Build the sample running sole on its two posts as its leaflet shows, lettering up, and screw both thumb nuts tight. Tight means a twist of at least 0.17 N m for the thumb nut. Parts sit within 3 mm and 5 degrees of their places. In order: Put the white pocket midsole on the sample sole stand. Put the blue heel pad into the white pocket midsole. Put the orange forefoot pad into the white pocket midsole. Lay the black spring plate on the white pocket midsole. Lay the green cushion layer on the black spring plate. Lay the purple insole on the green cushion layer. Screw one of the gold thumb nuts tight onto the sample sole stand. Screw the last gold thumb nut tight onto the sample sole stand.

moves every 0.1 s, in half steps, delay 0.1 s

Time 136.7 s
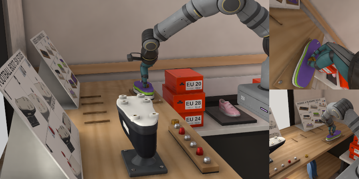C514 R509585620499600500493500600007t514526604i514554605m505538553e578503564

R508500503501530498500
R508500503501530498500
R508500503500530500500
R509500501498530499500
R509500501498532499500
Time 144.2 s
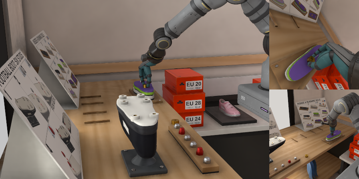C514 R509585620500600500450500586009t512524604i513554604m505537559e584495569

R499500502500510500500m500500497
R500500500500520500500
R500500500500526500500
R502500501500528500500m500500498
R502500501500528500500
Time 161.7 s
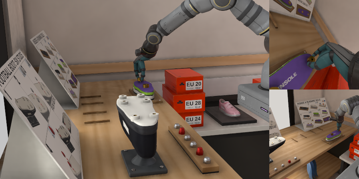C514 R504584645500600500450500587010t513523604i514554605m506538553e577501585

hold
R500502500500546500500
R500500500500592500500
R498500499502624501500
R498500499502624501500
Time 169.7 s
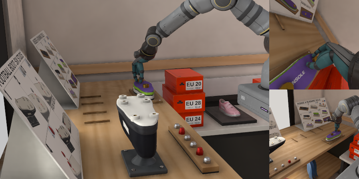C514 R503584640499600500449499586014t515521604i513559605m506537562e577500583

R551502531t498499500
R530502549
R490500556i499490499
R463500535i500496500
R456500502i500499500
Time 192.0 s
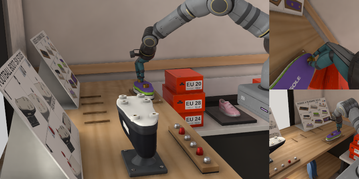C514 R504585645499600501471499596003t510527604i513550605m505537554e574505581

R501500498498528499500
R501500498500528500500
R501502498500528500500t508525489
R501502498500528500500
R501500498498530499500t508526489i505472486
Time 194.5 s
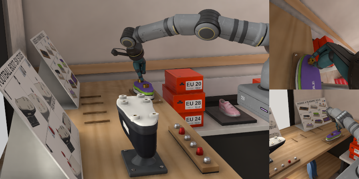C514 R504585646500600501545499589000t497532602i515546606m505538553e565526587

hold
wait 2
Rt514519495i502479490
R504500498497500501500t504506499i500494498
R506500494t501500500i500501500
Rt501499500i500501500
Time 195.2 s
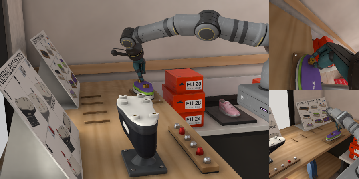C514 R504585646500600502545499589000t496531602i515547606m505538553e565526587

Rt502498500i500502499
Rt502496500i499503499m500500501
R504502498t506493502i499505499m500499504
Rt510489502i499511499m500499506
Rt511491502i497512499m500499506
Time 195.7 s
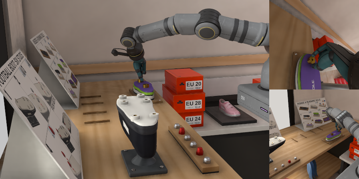C514 R504585645500600501545499589006t499526602i516552606m505537554e565525587

Rt509494501i497508499m500500505
Rt506498501i498502500
Rm500500502
Rt502500500
Ri500499500m500500501
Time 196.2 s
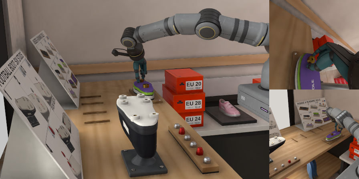C514 R505585645500600500545500589019t512518604i513562605m505536562e565525586

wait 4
R500498500
hold
hold
R498498499498498499500
R496496488498486499500
R497496476498470499500t501507499i501493499m500500499
R514496471500460500500t501501500i500498500m500500501
R532498480500456500500t501504499i501494499m499500500
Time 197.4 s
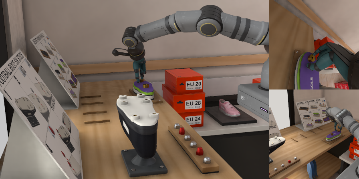C514 R504584643500600500534500594017t513520604i513563605m505536562e566522584

R535498516500454500500t501512497i502482496m500500498
R521500552500454500500t502522493i503473492
R491500554500456500500t502521493i503478492m500500497
R464500526500456500500t499488503i498512503m500500502
R446500503500456500500m500500502
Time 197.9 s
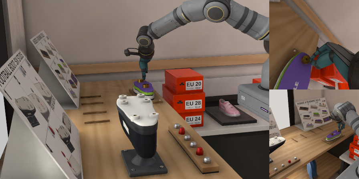C514 R508584649501600500499500600000t512536600i515543601m505536559e571510580

R443500489499456502500t503483505i498514504
R475500465499456502500t506484504i499505501m500500501
R513500444498456503500t512485505
R520504455499456502500t521483505
R509506489500460500500t521484504
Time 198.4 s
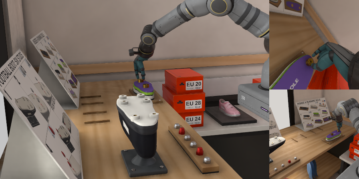C514 R504583644500600500465500593014t505522604i513559605m505536562e574505582

R500504512500472500500t506498500
R499500509t498505499i500496500
Rt495506499i500499500
hold
Rt498502500
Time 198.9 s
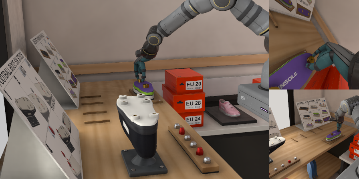C514 R504584645500600500450500587017t514518604i513559605m505536562e577501585

Rt499502500i500498500
Rt500504500i500496500
R500502500t500504500i500496500
Rt500504500
Rt500501500i500498500
Rt501510497i502489497m500500499
Rt501520494i503480493m500500497
Rt502525490i504474489
Rm500500497
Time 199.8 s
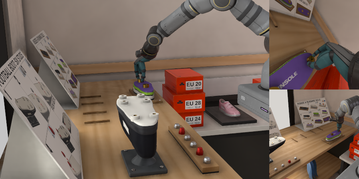C514 R505584645500600500450500587009t514524604i513555605m505536560e577501585

Rt501525490i504474489m500500497
hold
R497500501500508500500m500500497
R497500501500518500500
R498500499500526500500
R498500499500528500500m500500498
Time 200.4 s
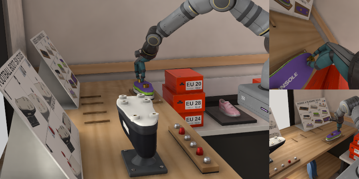C514 R505585645500600500455500589009t514524604i514555605m505536556e576502584

R500500500500528500500
R500500500500528500500
R500500500500528500500t505524490m500501499
R500500500500528500500
R500500500500528500500
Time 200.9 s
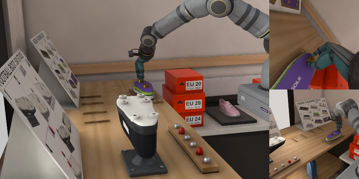C514 R504585645500600500476500597008t510525604i515554605m505537554e573506580

R500500500500528500500
R500500500500528500500
R500500500498528499500t509524490
R500500500498530499500
R502500501500530500500t511524490
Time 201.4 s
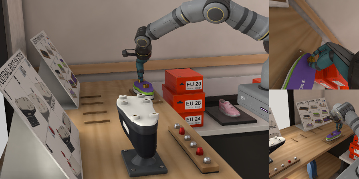C514 R504585645500600500498500600008t508525603i515554605m505537553e570511580

R500500500500528500500
R500498500500526500500t513524490i502476489
R500500500501522498500
R500500500500516500500
R501500498500512500500t515525490
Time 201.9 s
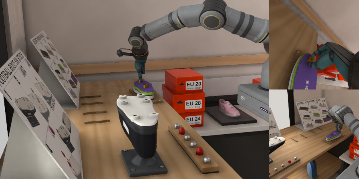C514 R504585645500600500519500598008t507525603i514553605m505537553e568516581

R501498498500512500500
R501500498500512500500
R500498500500500500500
Rt516526489i503477490
hold
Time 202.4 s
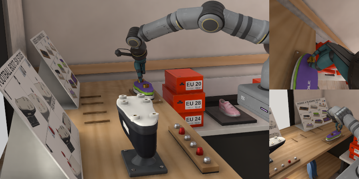C514 R504585646500600500525500597008t507525603i514554605m505537553e567518582

hold
Rt517526489
Rt515526490
Rt509512497i501489497
Rt499500500i500500501
Rt500499500i500501500
Rt500499500i500501500
Rt501498500i500501499
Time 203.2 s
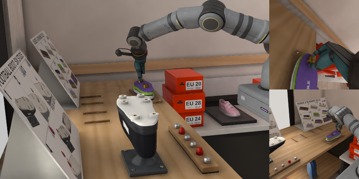C514 R504584645500600500523500597011t507523604i514556606m505537553e567518582

Rt501497500i500503500
Rt503494500i499506499m500499504
Rt504495501i499506500m500499506
Rt504497501i499502500m500499506
Rm500500505
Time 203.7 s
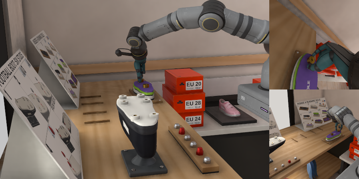C514 R504584645500600500524500597020t510517604i513562605m505536558e567518582

hold
Rt501501500
Rm500500501
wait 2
R501474498t500497500i499503500
R503446499t500492500i499509500
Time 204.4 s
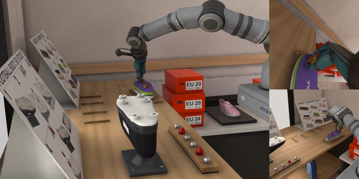C514 R504584645500600500524500597019t512517605i513561605m505536562e567518582

R509418497t501486500i500514500
R517404492t500483500i500517500
R529398485t500482499i500517499
R537400484t500485498i500514498
R537412484
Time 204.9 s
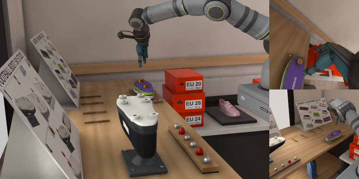C514 R508565644499600500524500597052t512496605i512584605m505536562e572509580

R533430486
R520458492
R511482495
R503496499
hold
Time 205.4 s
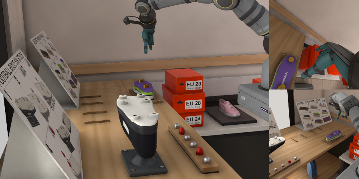C514 R514553641500600500524500597061t513490603i512590604m505536562e578500577

hold
hold
hold
hold
hold
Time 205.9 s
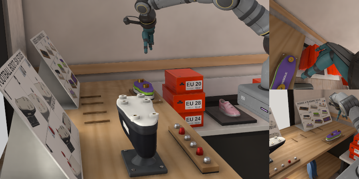C514 R514553641500600500524500597061t513490603i512590604m505536562e578500577

hold
hold
hold
hold
hold
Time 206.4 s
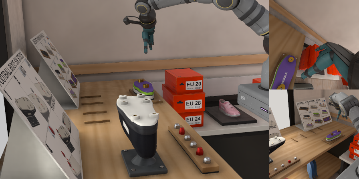C514 R514553641500600500524500597061t513490603i512590604m505536562e578500577

done
